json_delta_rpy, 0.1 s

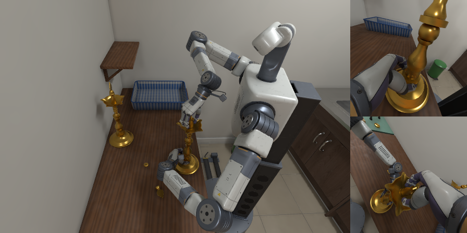R 328 101 1118, 0 -1 -100, 66 75 -1, 33, tips 15 22 124, 24 71 126, 7 71 125, -10 40 64, -21 40 58. L 332 103 850, -61 -47 -64, -53 84 -11, 41, tips 16 -17 124, 24 -77 125, 7 -70 126, -10 -43 56, -22 -42 51. Base. Camera 261 772 1721, 16 -75 -64, -97 -24 4

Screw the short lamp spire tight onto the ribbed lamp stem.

{"right": {"position": {"x": 0.1, "y": 0.2, "z": -0.4}, "rotation": {"roll": 0.0, "pitch": 0.1, "yaw": 8.8}}, "left": {"grip": 0.27}}
